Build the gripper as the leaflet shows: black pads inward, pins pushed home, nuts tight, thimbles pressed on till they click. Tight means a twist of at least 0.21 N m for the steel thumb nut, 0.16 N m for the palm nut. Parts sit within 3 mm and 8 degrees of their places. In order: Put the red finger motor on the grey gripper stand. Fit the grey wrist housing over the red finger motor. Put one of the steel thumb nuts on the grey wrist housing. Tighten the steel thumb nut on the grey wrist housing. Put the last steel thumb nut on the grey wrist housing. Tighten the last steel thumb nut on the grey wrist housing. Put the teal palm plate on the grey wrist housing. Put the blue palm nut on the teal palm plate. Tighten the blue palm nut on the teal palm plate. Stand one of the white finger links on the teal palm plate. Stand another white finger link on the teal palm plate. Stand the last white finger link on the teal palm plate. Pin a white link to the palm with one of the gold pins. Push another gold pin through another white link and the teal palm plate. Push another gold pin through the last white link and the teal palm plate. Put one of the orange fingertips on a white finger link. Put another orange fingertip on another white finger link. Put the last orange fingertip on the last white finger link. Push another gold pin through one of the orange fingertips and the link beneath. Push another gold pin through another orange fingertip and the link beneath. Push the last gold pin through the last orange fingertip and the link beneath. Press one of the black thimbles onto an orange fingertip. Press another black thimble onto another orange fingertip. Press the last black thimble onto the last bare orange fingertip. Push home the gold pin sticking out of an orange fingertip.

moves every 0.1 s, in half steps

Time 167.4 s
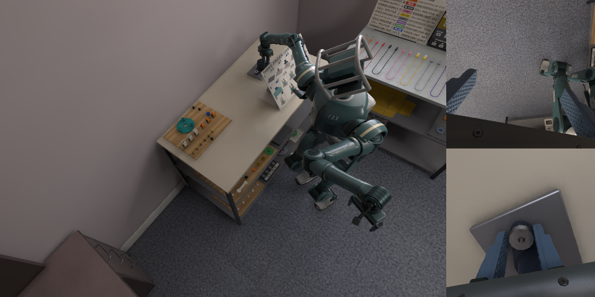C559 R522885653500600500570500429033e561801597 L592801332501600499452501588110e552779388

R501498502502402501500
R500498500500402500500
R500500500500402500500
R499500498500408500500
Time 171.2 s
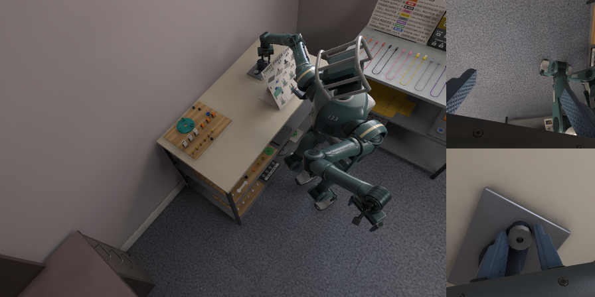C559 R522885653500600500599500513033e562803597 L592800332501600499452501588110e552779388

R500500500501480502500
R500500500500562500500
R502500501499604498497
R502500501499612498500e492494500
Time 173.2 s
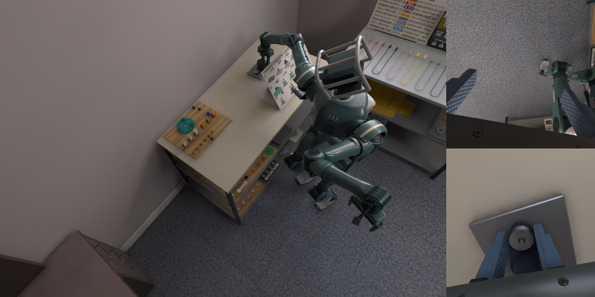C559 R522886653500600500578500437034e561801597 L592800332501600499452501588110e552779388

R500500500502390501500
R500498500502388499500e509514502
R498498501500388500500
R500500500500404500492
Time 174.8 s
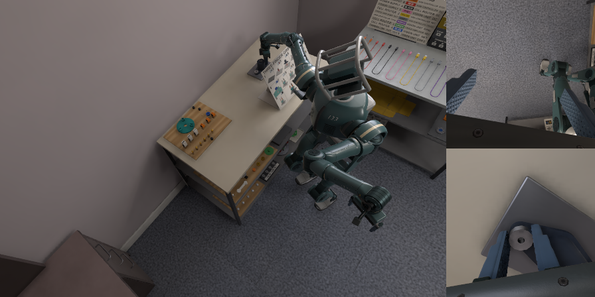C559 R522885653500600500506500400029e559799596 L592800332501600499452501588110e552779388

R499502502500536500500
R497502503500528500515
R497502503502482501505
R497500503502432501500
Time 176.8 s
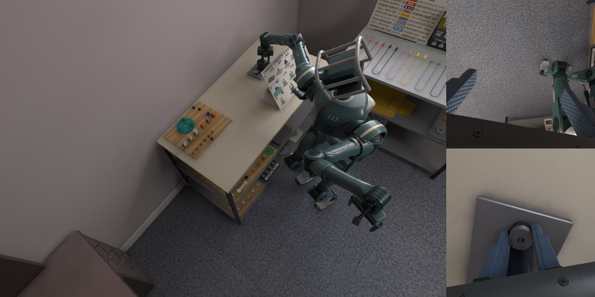C559 R521885653500600501598500482029e562802597 L592800332501600499452501588110e552779387

R500500500500598500495
R500502500498598501500
R500502500498598501500e494496502
R500502500499598498500
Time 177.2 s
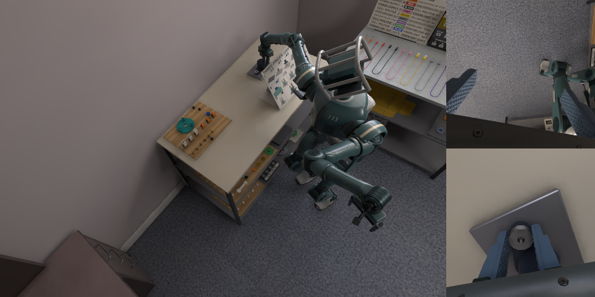C559 R522885653499600501554501416029e561800597 L592800332501600499452501588110e552779387

R501502502499598498500
R499502502500598500500e494496500
R499502502500590500514
R497500503500544500504
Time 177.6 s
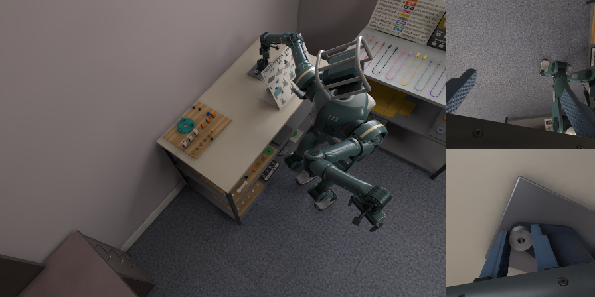C559 R522885653500600501492501400032e560799597 L593800332501600499452501588110e552779388

R497500503500494500500
R500500500501468502500
R500500500501462502500
R500500500500462500500
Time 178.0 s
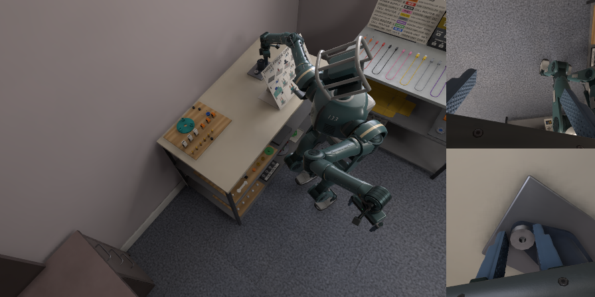C559 R521885653500600500514500401033e560799597 L592800332501600499452501588110e552779388

R500500500500458500500
R500500500502434499500
R500500500502406499500
R500500500500392500500e511514501 Le500500500
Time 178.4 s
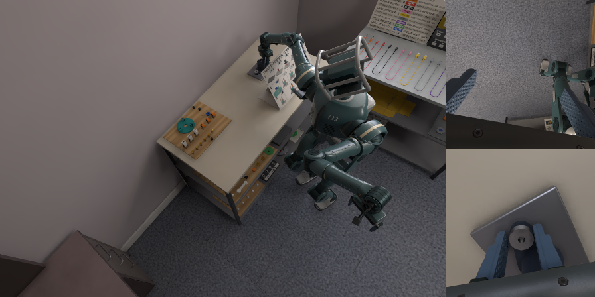C559 R521886653500600501564500423033e560800597 L592800332501600499452501588110e552779388

R500500500500390500500
R500500500501390502500
R500500500501388502500
R500500500502388499500
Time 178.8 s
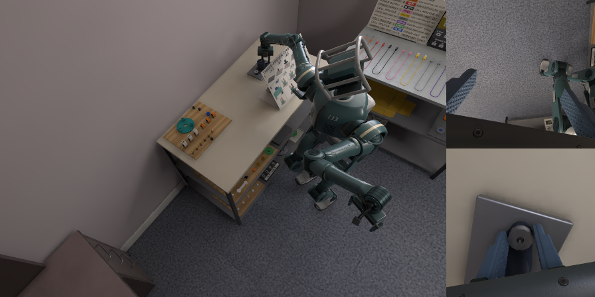C559 R522886653500600500600500494033e562802597 L592800332501600499452501588110e552779388

R501500502502404499493
R500500500500480500500e504504499
R500500500500562500500
R502500499500604500500
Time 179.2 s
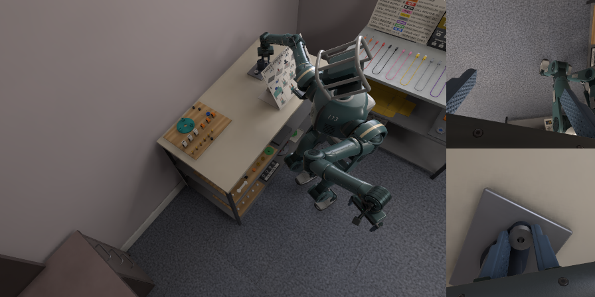C559 R521886653500600501600500501028e562803597 L592800332501600499452501588110e552779388

R502500501498612501500
R502500499498612501500e498496501
R500500500500472500500
hold
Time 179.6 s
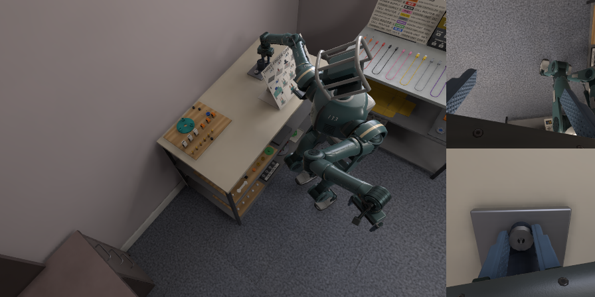C559 R521886653500600501593500464029e562802597 L592800332501600499452501588110e552779388

R499500498500450500495
hold
hold
R500500500500500500490
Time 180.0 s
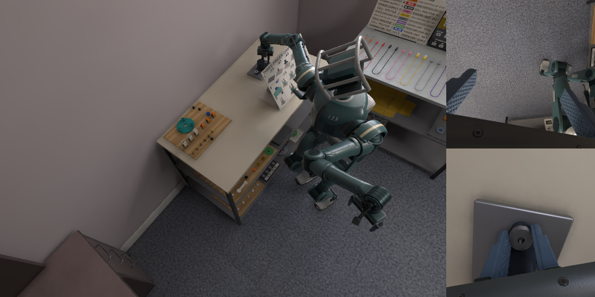C559 R521886653500600501596500473027e562802597 L592800332501600499452501588110e552779388

R500500500500500500490
R499500498500502500490
R499500498500508500500
R499500498500512500500
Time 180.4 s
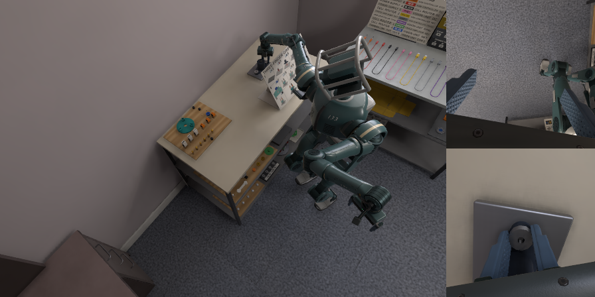C559 R521886653500600501596500470027e562802597 L592800333501600499452501588110e552779388

R500500500500516500500
R500500500500516500500
R499500498500512500500
R499500498500508500500
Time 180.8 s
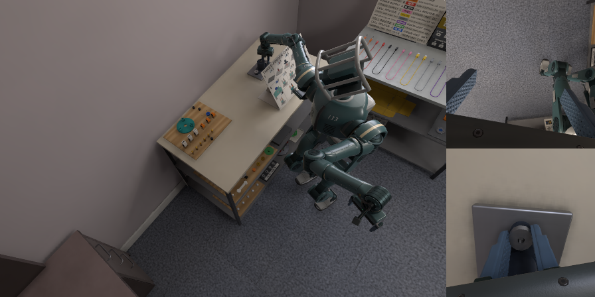C559 R521886653500600501593500463027e562802597 L592800332501600499452501588110e552779388

R500500500500498500500
hold
hold
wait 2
R500500500500498500515
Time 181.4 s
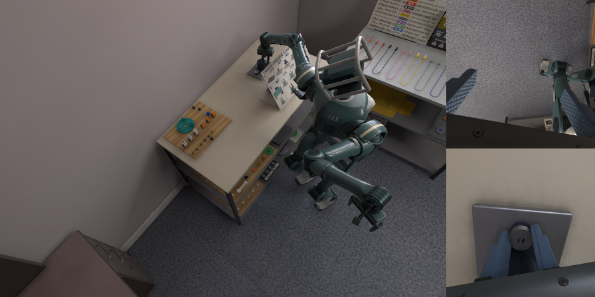C559 R521886653500600501593500464027e562802597 L592800332501600499452501588110e552779388

R500500500500498500510
hold
hold
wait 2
R500484500
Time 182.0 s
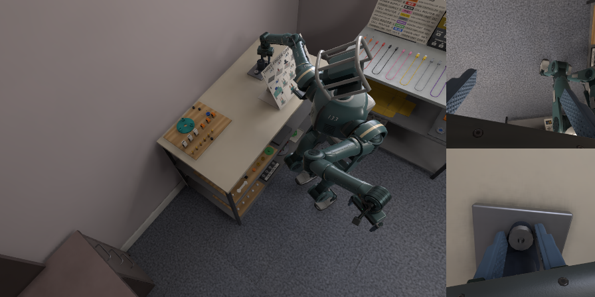C559 R521886653500600501593500464037e562802597 L592800332501600499452501588110e552779388

R500464500
R501442498
R504430493
R509424481
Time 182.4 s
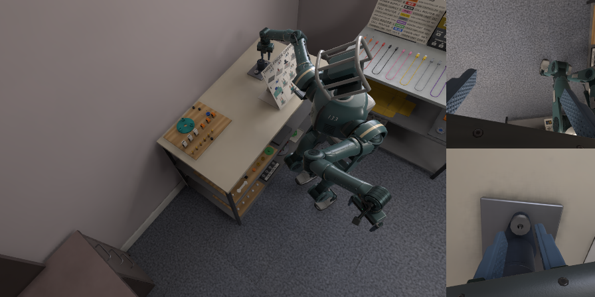C559 R522874652500600501593500464037e565794597 L592800332501600499452501588110e552779388

R515428464
R522452439e565448487
R525478424e568454482
R523486431e557462481
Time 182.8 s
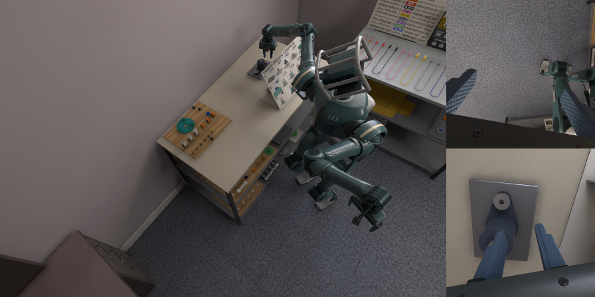C559 R525864641500600502594501465037e578783594 L592800332501600499452501588110e552779388

R518482449e537470485
R509488472e519486492
R503496491
hold
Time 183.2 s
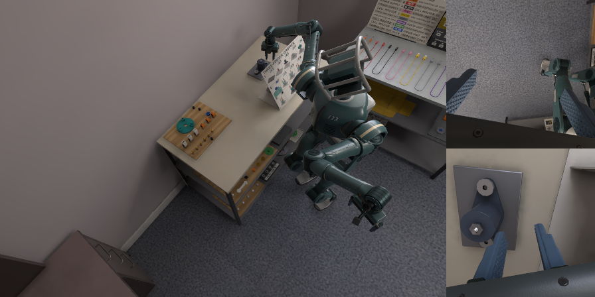C559 R528861634500600502593501464037e583778591 L592800332501600499452501588110e552779388

hold
hold
B506501503
B518504508
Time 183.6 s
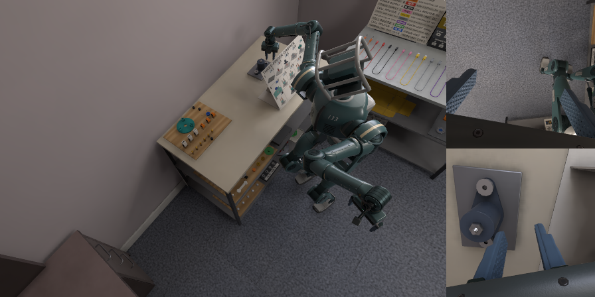C559 R527861634500600501594501465037e582779591 L593800332500600499452501588110e552779387

B531507514
B542510519
B551512523
B558514526
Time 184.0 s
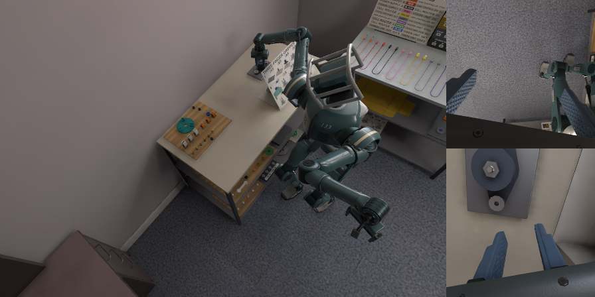C559 R510861621500600501595501469037e564779578 L588800322500600499448501585110e544779373

B561515528
B562516529
B561515528
B558514526
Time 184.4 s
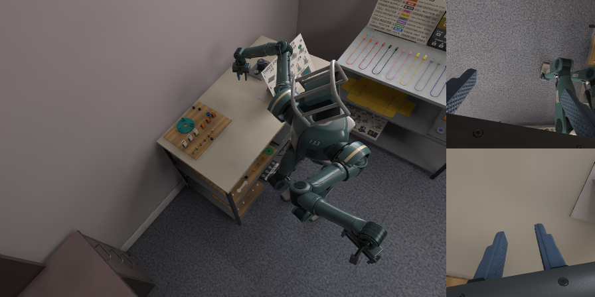C559 R475861590500600501598500478037e535779556 L581800300501600499440501580110e533779350

B551512523
B541510519
B530507514
B518504509
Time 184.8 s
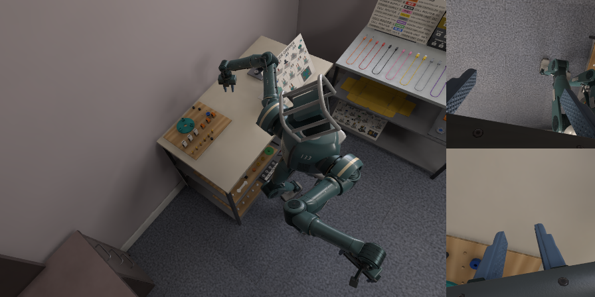C559 R454861569500600501599500484037e517779539 L577800286501600500436501577110e527779333

hold
hold
hold
hold
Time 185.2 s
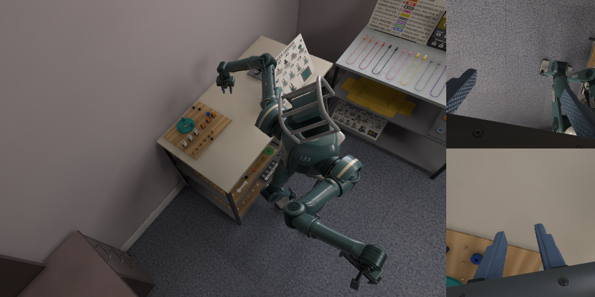C559 R453861568500600501599501484037e515779537 L577800286501600499435501576110e526779331

R498500498
hold
hold
hold
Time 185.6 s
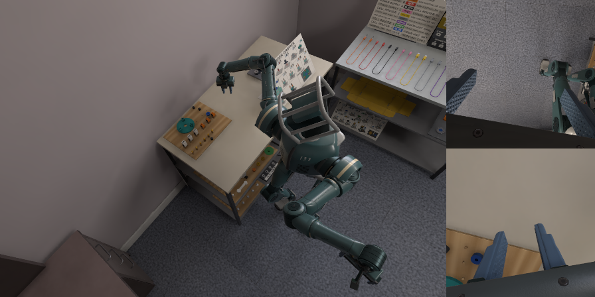C559 R452861568500600501599501484037e515779537 L577800285501600499435501576110e526779331

R483490489498500500500
R462482477496500500500
R430488458494500500500
R405500440490500501500
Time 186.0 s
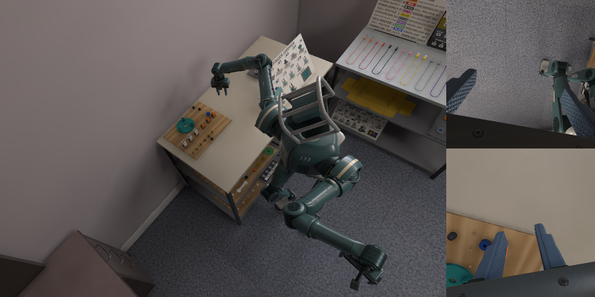C559 R441859561499600497599500484037e509778537 L577800285501600499435501576110e526779331

R390514429486500501500e416532499
R386522429486500503500e411542495
R386528429486500503500e407548488
R388532429488500503500
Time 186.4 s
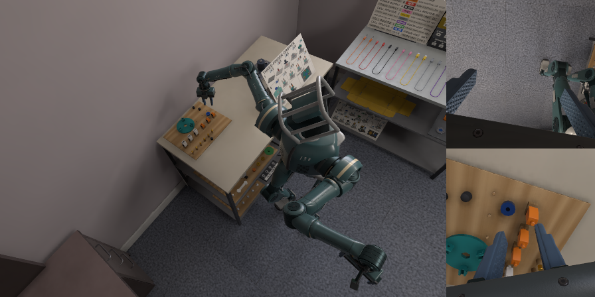C559 R417864546498599487599500484037e490786536 L577800285501600499435501576110e526779331

R388536429488500501500
R390540431488498501500
R396546434486498503500
R407550439488500503500
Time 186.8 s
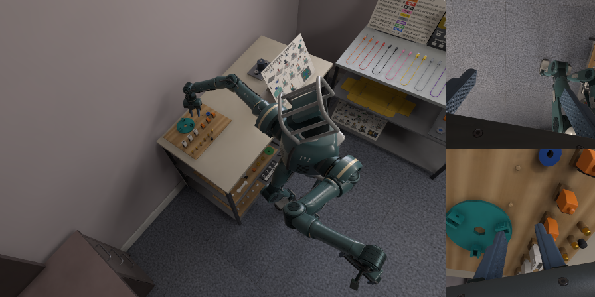C559 R397872533498598479599499485037e467797526 L577800285501600499435501576110e526779331

R430548458492500503500
R458540475
R483522491
R496508498
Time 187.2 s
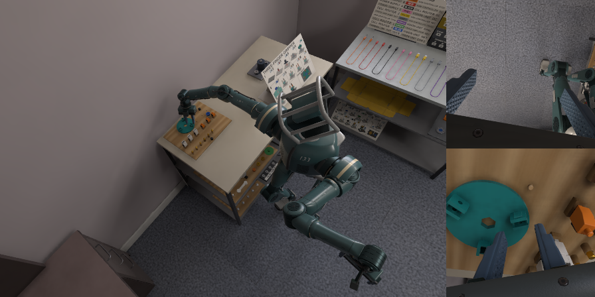C559 R386880527497597475599500485037e456806516 L577800285501600499435501576110e526779331

hold
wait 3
R500500502
hold
hold
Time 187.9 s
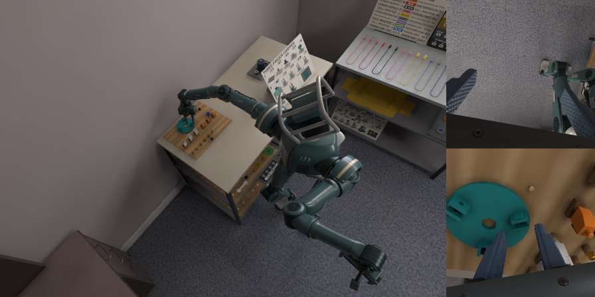C559 R386880527496597475599500485037e456806516 L577800285501600499435501576110e526779331

hold
R502518500
R502536500498500500500
R500540500
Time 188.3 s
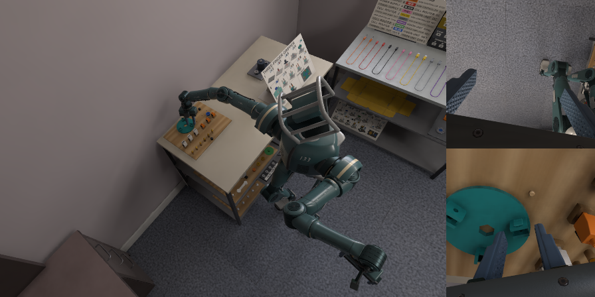C559 R387884527496597475599500485037e455807514 L577800285501600499435501576110e526779331

R500532502
R500516502
R500506500
R500500500
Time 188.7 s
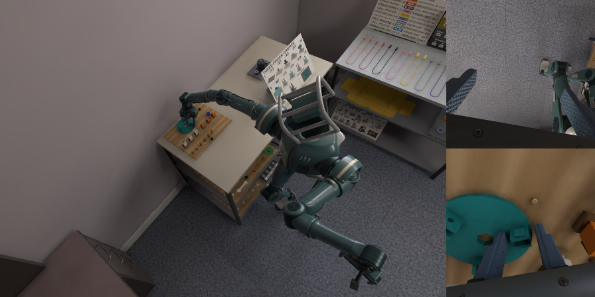C559 R386888527496597475599500485037e453810512 L577800285501600499435501576110e526779331

R500500500500500500477
R500500500
hold
hold
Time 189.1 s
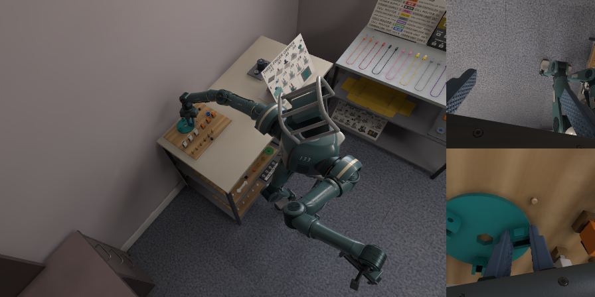C559 R387888527496597475599500485022e453810512 L577800285501600499435501576110e526779331

hold
hold
hold
R500500500500500500490
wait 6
R500500498
hold
hold
hold
R500478500
R500454500
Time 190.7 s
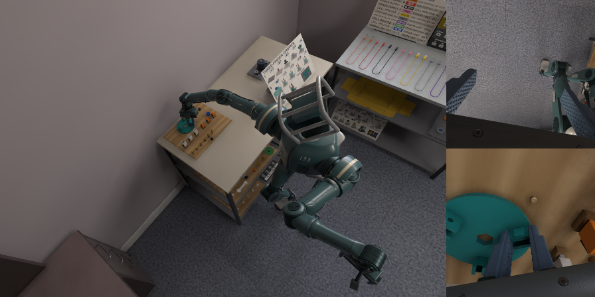C559 R387887527496597475599500485022e454809513 L577800285501600499435501576110e526779331

R500424502
R500408500
R500418500
R500442500500500500500
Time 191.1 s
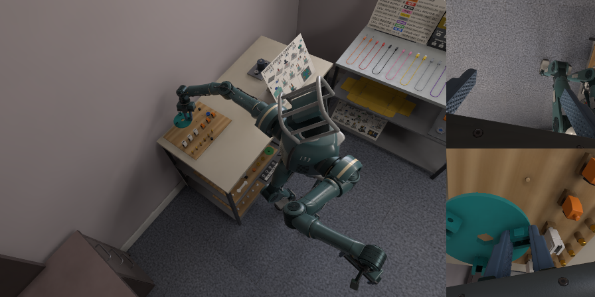C559 R387870527496597475599500485022e459802519 L577800285501600499435501576110e526779331

R500472500
R500490500
hold
R500500500500500502500
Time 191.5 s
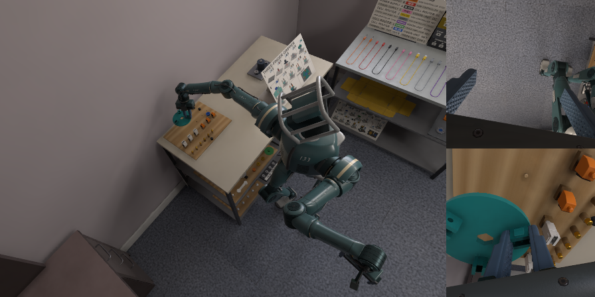C559 R387866527496597475599500485022e459801520 L577800285501600499435501576110e526779331

hold
hold
B499500499
B493498491
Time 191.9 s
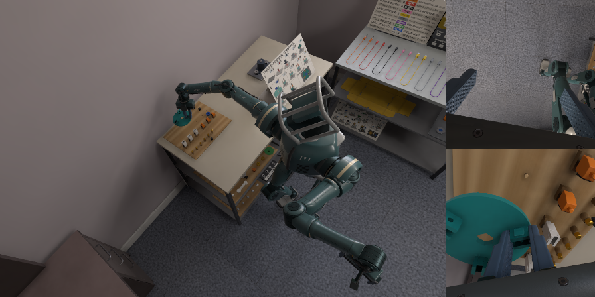C559 R387866527496597475599500485022e460801520 L576800285501600499435501576110e526779331

B481495475
B468493458
B458491444
B452490436
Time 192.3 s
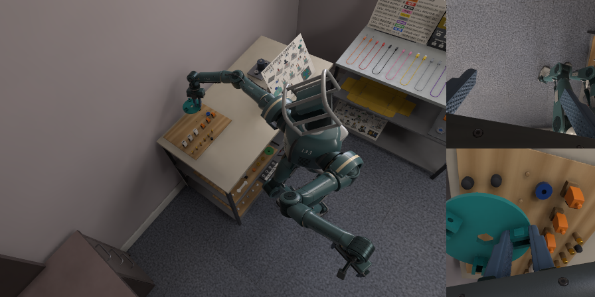C559 R402866549494597476597500476022e478801540 L570800292501600499442501582110e523779345

R500498500 B449489433
B451490435
B457491443
B467493455
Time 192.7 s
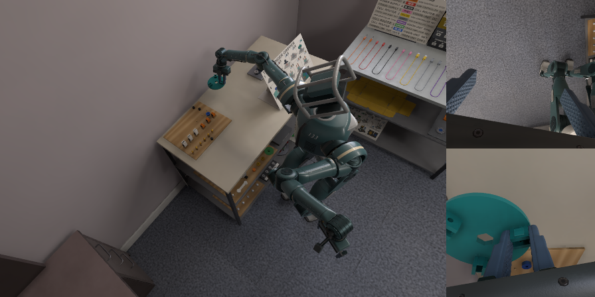C559 R447866598488597477590500456022e515801569 L557800311501600499461501592110e522779370

B479495472
B492498489
hold
hold
